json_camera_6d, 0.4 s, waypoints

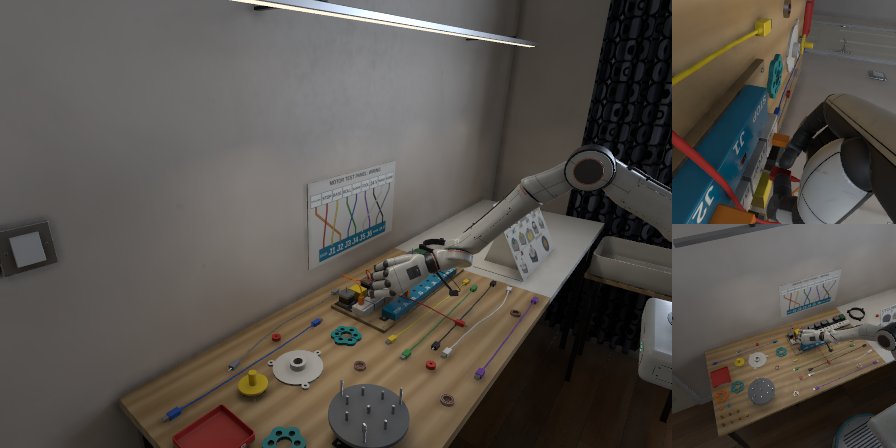R 117 210 1307, -67 28 69, -66 21 -72, 2, tips 24 49 156, 26 80 158, 10 65 88, -14 61 79, -31 60 72. Base. Camera 717, 1 -94 -35
{"arm": {"position": [0.117, 0.210, 1.307], "rotation": [0.350, 0.936, -0.045, -0.658, 0.212, -0.723], "gripper": 0.002, "thumb": [0.024, 0.049, 0.156], "index": [0.026, 0.080, 0.158], "middle": [0.010, 0.065, 0.088], "ring": [-0.014, 0.061, 0.079], "little": [-0.031, 0.060, 0.072]}, "base": [0.000, 0.000, 0.000]}

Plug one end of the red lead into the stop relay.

{"arm": {"position": [0.117, 0.215, 1.310], "rotation": [0.349, 0.936, -0.042, -0.657, 0.212, -0.723], "gripper": 0.000, "thumb": [0.025, 0.057, 0.152], "index": [0.027, 0.072, 0.154], "middle": [0.010, 0.065, 0.088], "ring": [-0.015, 0.061, 0.080], "little": [-0.031, 0.060, 0.072]}, "base": [0.000, 0.000, 0.000]}
